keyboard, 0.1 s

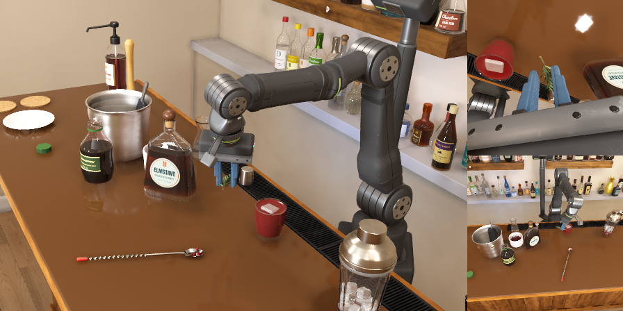R 11 607 1103, 3 97 25, -99 0 12, 21. Camera 747, 2 44 90, 100 -4 0

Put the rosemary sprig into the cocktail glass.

> d10 r6 s2 k2 q3 x1
